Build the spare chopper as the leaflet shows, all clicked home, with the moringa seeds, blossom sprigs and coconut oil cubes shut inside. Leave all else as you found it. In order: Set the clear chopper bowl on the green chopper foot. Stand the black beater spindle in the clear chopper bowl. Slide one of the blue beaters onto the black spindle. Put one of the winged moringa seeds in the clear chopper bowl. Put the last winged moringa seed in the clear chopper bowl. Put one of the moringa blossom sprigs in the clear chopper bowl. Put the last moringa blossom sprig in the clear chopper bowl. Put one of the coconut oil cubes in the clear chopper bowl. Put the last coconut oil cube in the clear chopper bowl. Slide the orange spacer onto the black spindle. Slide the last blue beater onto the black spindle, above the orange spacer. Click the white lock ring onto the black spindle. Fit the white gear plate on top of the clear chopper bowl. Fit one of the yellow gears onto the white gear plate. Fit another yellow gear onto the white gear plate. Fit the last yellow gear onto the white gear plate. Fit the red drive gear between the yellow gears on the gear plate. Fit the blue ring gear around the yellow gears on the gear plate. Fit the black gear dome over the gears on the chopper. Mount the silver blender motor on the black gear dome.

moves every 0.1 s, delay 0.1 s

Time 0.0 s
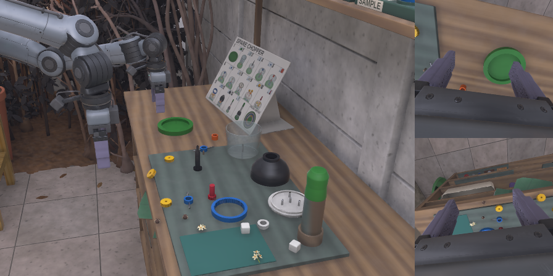C527 R441632482500600500475500597094e373533463 L460651606500600500475500597094e372613618

hold
B500499502
B499497508
B498495516
B498492524
B497489532
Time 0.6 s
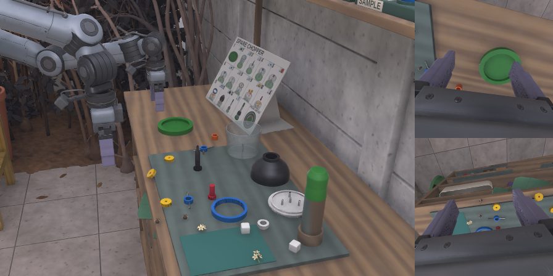C527 R444632485500600500472500596094e375533464 L459651610500600500472500596094e371613619

B496487539
B496485545
B496482552
B495480558
B494479564
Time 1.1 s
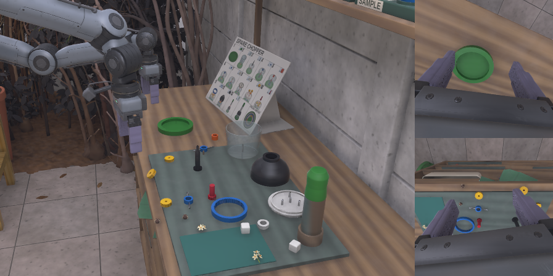C527 R458632505500600500454500589094e395533471 L448651630500600500454500589094e359613622

B494477568
B494475572
B494474575
B494474578
B494473580
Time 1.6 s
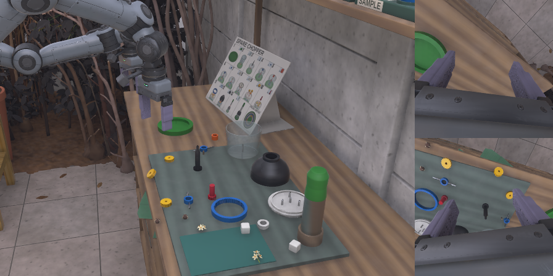C527 R470632538500600500431500572094e419533488 L426651656500600500431500572094e343613623

B493472582
B493472582
B494472581
B494473580
B494474578
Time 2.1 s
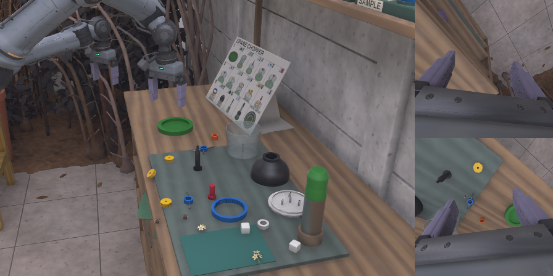C527 R472632577500600500412500547094e440533514 L394651675500600500412500547094e325613618

B494475575
B494475572
B494477568
B494479563
B495480558
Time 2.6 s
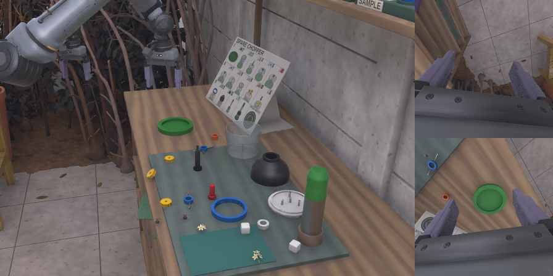C527 R465632607500600500403500524094e449533535 L365651683500600500403500524094e314613612

B496482551
B496485545
B496488538
B497490531
B498492524
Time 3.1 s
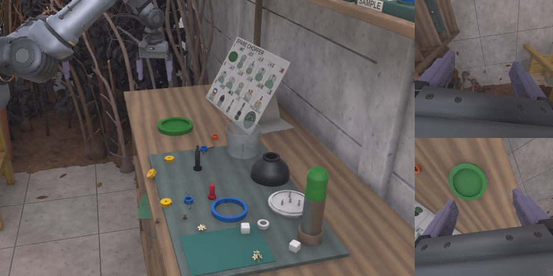C527 R455632628500600500400500505094e453533557 L343651684500600500400500506094e304613603

B498494516
B499497508
hold
hold
hold
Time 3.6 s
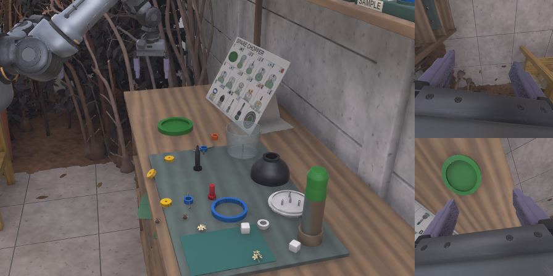C527 R453632631500600500400500502094e453533560 L339651684500600500400500503094e303613602

hold
R500499500
R502493499e503501496
R505487496500500500460e506502492
R513490489500500500460e509502487
R522498482500500499460e511503482
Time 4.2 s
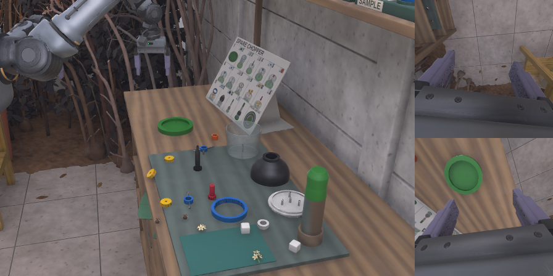C527 R455628630500600500400500502094e454533558 L339651684500600500400500503094e303613602

R531505474
R537509469499500499460
R539511467499500498460
R540511467500500498471
R540511466
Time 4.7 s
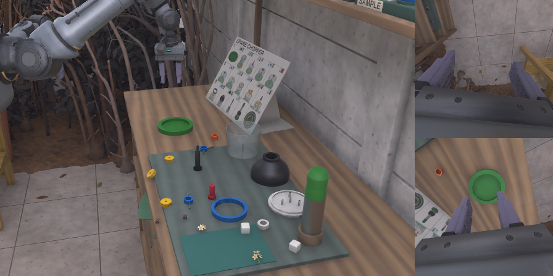C527 R474632615502600500400502502037e462537545 L339651684500600500400500503094e303613602

R540511466500500498500
R540511467e506504478
R540511467500500498500
R540511467
R540511467499500498500
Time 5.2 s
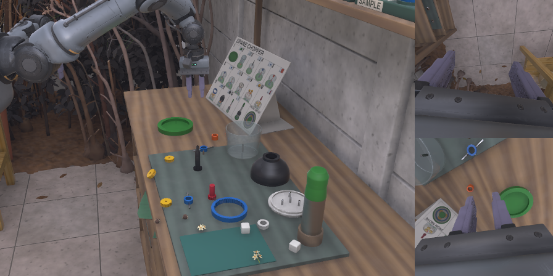C527 R499639594505600501400505502030e468542529 L339651684500600500400500503094e303612602

R540510467
R538510469500500498500
R531513474
R522515481
R512515489
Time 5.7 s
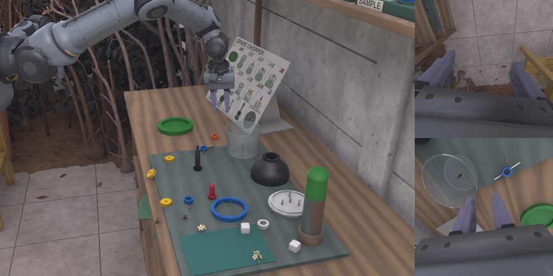C527 R516645580507600500400507502030e469544525 L339651684500600500400500503094e303612602

R505514496
R502509499
hold
hold
hold
R503508496
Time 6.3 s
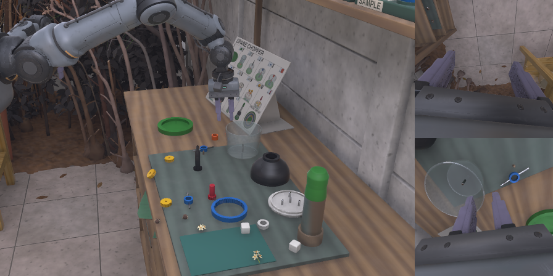C527 R518649578507600500400507502030e471547524 L339651684500600500400500503094e303612602

R506517493
R504526495
R501530498
R500527499e505513505
R500519499500500499470
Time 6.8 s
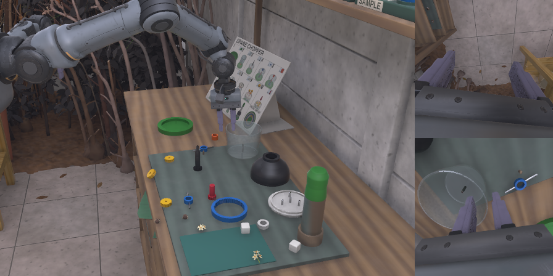C527 R520660576507600500400507502030e474553525 L339651684500600500400500503094e303612602

R501509500
R500503501500500500500
hold
hold
hold
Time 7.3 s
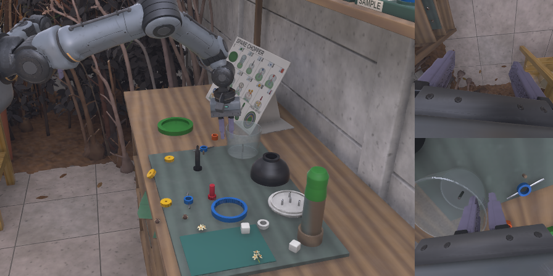C527 R520665576508600500400508502011e474556526 L339651684500600500400500503094e303613602

hold
hold
hold
R499491501
R496482504500499500500
R489480511500498500500
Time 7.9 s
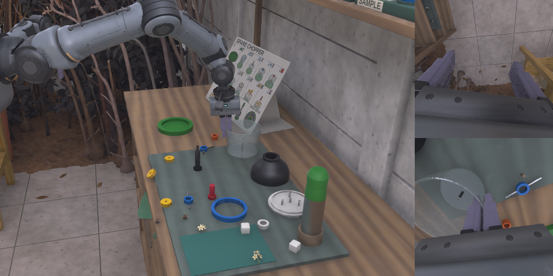C527 R519661577507600500400507501007e474554526 L339651684500600500400500503094e303613602

R479485518500496500500
R468492526500495499500
R462496532500494499500
R459499535500493500500e501503514
R459500535500493500500e501505517
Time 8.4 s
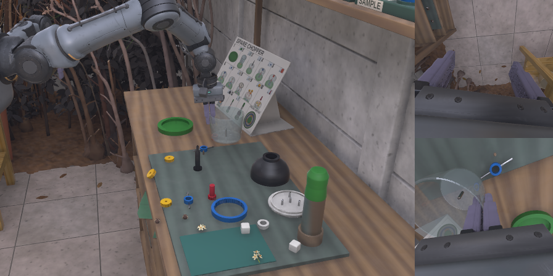C527 R502657591508600501401508491007e473552529 L339651684500600500400500503094e303612602

R459501535500493500500e502508518
R459501535500493500500e501508523
R460500535500493500500e497502528
R460500535501493500500e493497532
R460500536501493500500e489492535
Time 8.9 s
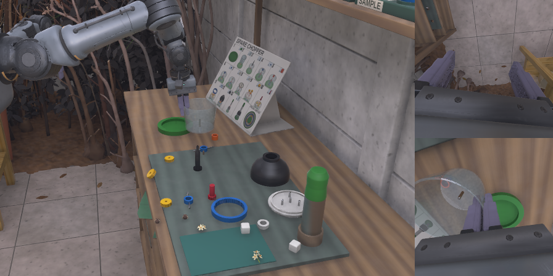C527 R481658608508600501403509479007e473554540 L339651684500600500400500503094e303613602

R460501536501493500500e485490538
R464502531500494500500
R470504525500495500500
R480507517501496500500
R490509509
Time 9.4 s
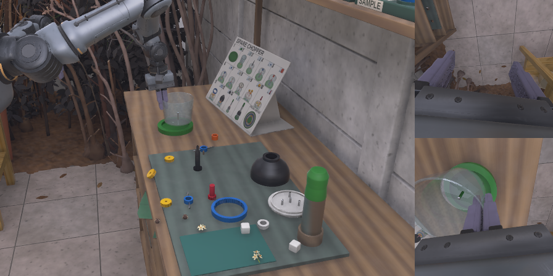C527 R462659625508600502405509468007e465550559 L339651684500600500400500503094e303612602

R496507504
hold
hold
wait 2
R500500500
R500502501
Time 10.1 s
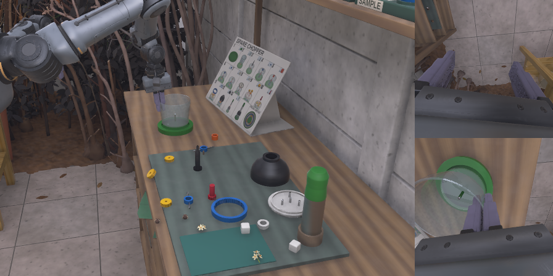C527 R460662626508600503406509468007e464551563 L339651684500600500400500503094e303612602

R500503501
R500504500
R500504500
R500504500
R501504500
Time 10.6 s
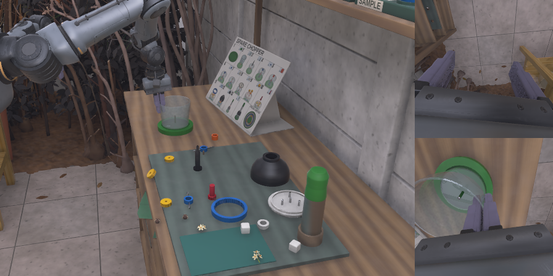C527 R460664626508600503406509468007e464552563 L339651684500600500400500503094e303612602

R501504500
R500504500
R500504501
hold
R500500501
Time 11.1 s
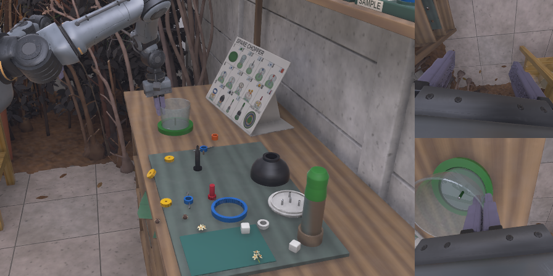C527 R460666626508600503406509468007e463553564 L339651684500600500400500503094e303612602

hold
hold
R500500501500499500513
hold
hold
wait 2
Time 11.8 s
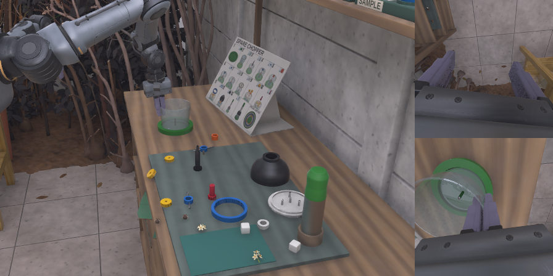C527 R460667626508600502406509467007e463553565 L339651684500600500400500503094e303612602

hold
hold
hold
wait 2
R500490500
R500479500
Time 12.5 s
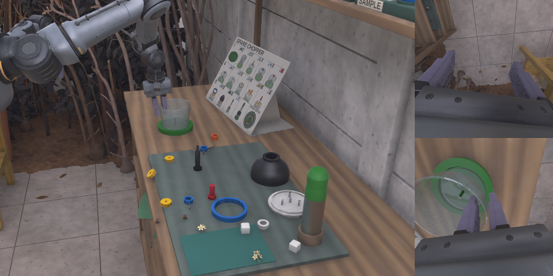C527 R460665627508600503406509467020e463552564 L339651684500600500400500503094e303612602

R501471498
R502470494500500500510
R508477484500500501500
R513488472
R518495461499500501500
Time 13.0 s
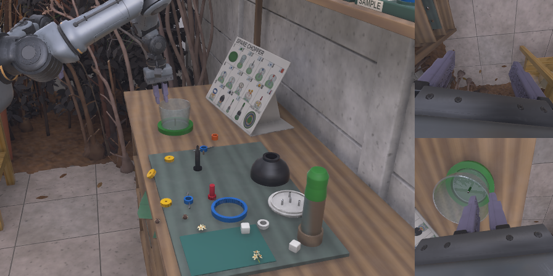C527 R463652622508600503406508467020e465548556 L339651684500600500400500503094e303612602

R520497456499500501500e514505455
R520498454499500501500e506495456
R520498453499500501500e501491457
R521498453499500502500e497488458
R522498451e494488458
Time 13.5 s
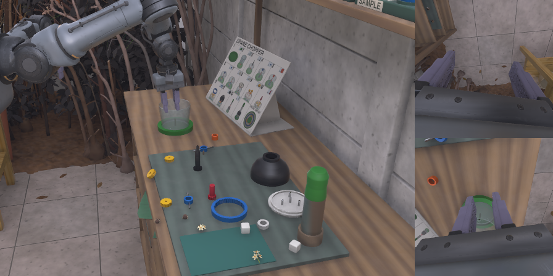C527 R474651597505600502406506467030e471548532 L339651684500600500400500503094e303613602

R523498451499500501500
R523498450499500502500
R523497450
R522498451499500501500
R521498452499500501500
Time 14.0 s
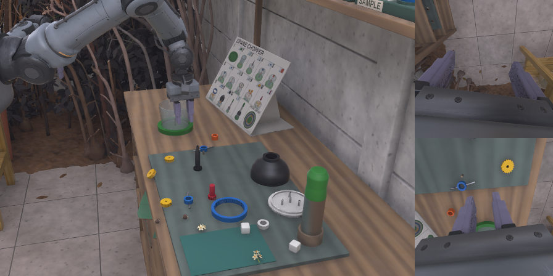C527 R487650567502600501406502467030e463538508 L339651684500600500400500503094e303613602

R521498454499500501500
R518501461499500501500
R513505471
R508510483
R504513493500500500500
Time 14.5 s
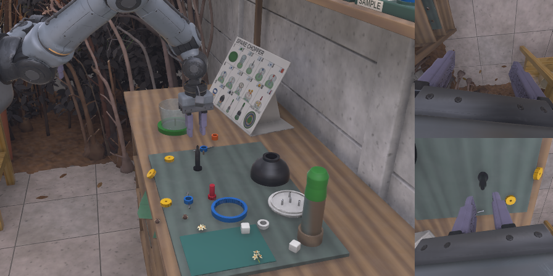C527 R496651549500600500406500467030e459536501 L339651684500600500400500503094e303613602

R501510498
R501504499
hold
hold
R499510500
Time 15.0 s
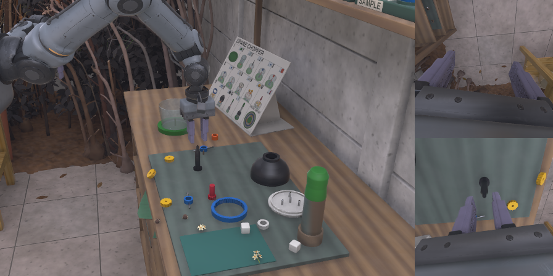C527 R497654548500600500406500467030e460537501 L339651684500600500400500503094e303613602

R499522500
R500531500
R500533501
R500528500
R500520500500500500479
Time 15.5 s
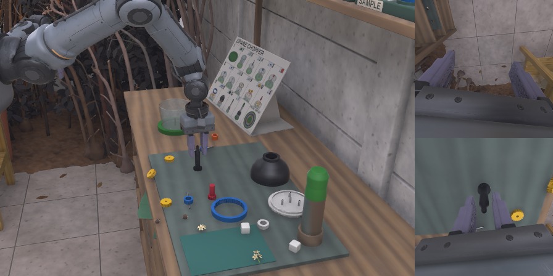C527 R496669548500600500406500467030e467545504 L339651684500600500400500503094e303613602

R500510500
hold
R500500500
hold
hold
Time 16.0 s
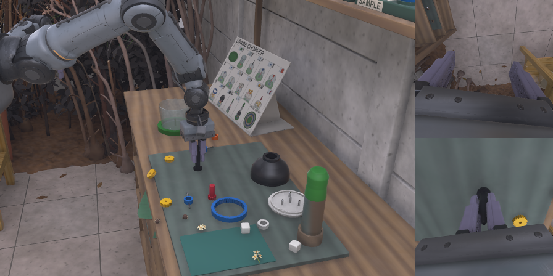C527 R496672548500600500406500467015e468547505 L339651684500600500400500503094e303613602

R500490500
R500479502
R499474507500500500504
R496475514
R491480528
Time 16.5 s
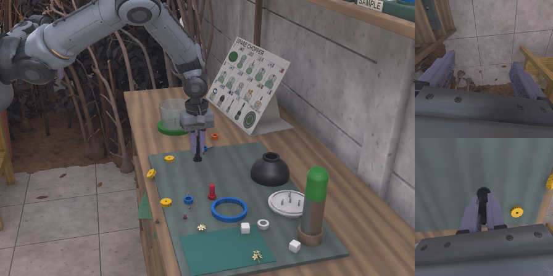C527 R496663550500600500406500467015e465543504 L339651684500600500400500503094e303613602

R488484542
R486487549
R486488550
R486488550
R486487551e512515529
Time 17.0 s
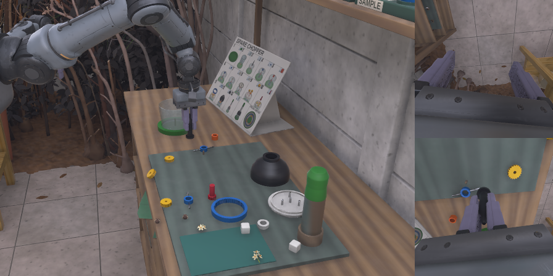C527 R489654574500600500406500466015e468545512 L339651684500600500400500503094e303613602

R486487551e511516532
R486488551e510519534
R487488548e507517535
R488488544e501508536
R489490543e492491540
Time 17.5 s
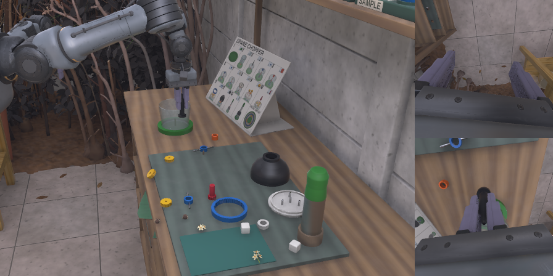C527 R481647603500600500406500467015e474555534 L339651684500600500400500503094e303612602

R488493545e484479545
R487496546e481481546
R487499544
R489505537
R493514526
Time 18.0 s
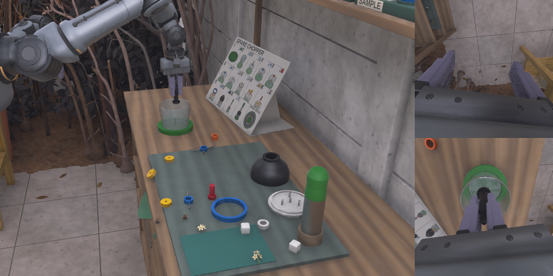C527 R474645625500600500406500466015e466548554 L339651684500600500400500503094e303612602

R496524514
R498533505
R500535501
R501527499
R501516500
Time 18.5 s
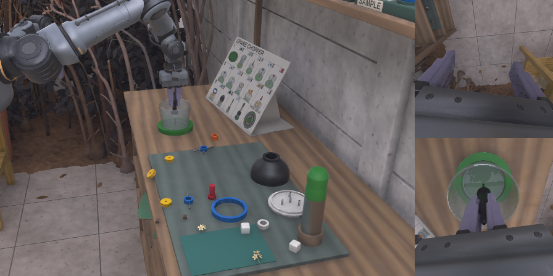C527 R473661631500600500406500466015e463553565 L339651684500600500400500503094e303612602

R500507500
hold
hold
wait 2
R500501500
R500503501
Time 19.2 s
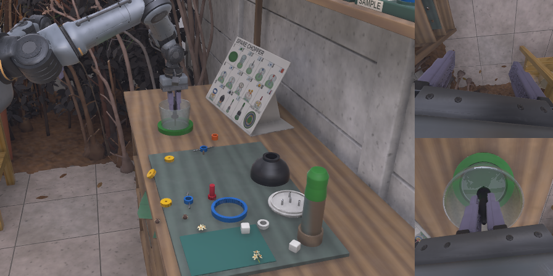C527 R473663631500600500406500466015e464555565 L339651684500600500400500503094e303612602

R500505501
R500505500
R500504500
R500505500
R500505500
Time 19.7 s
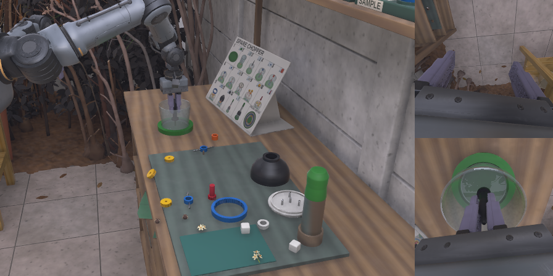C527 R473666631500600500406500466015e464557567 L339651684500600500400500503094e303612602

R500505500
R500505500
R500505500
R500505500
R500505500
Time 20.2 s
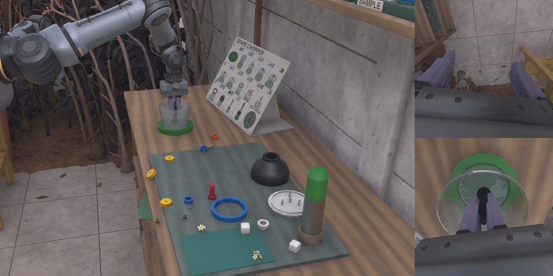C527 R473669631500600500406500466015e464558567 L339651684500600500400500503094e303612602

R500505500
R500505500
R500505500
R500504500
hold
